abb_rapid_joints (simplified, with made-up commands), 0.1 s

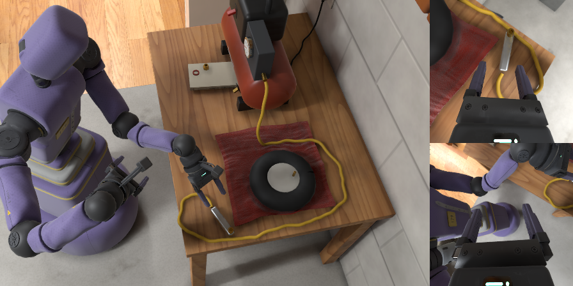R joints 88 51 -42 99 -56 89 -14, 392 -99 274, -10 79 -61, 91 -18 -38, 68. L joints 53 -18 -2 77 2 -70 160, 577 -2 77, 67 -33 -67, -45 -89 -1, 49. Torso joints 113. Camera 732 -472 1232, -17 48 -86, 92 38 3
T_ROB_R: MoveAbsJ [88.3,50.9,-41.8,98.6,-56.0,89.4,-14.1], v10, fine, tool0;
T_ROB_R: g_MoveTo 68.0;
T_ROB_L: MoveAbsJ [53.4,-17.8,-1.8,76.9,1.8,-69.8,159.9], v10, fine, tool0;
T_ROB_L: g_MoveTo 48.8;
Set_torso [112.8];

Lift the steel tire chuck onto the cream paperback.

T_ROB_L: MoveAbsJ [57.4,-19.3,-1.7,66.5,0.9,-63.1,161.0], v500, fine, tool0;
